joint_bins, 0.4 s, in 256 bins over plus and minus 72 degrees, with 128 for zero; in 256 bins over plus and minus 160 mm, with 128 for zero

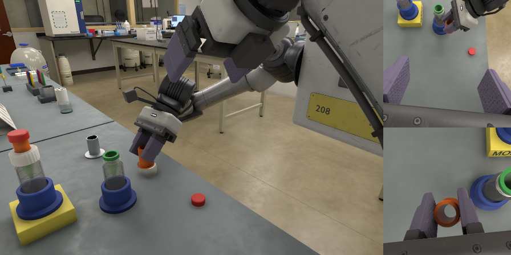R joints 32 51 -28 134 -137 84 36, 482 -248 180, 67 20 -72, 29 -96 0, 29. L joints 78 15 -44 109 -94 89 -6, 454 -46 404, 11 -70 -70, -99 0 -15, 94. Torso joints 292. Base. Camera 660 234 467, -50 -77 -41, -84 55 -1

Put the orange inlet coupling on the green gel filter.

134 129 131 117 131 129 126 67 128 128 128 128 128 128 128 255 128 128 128 128
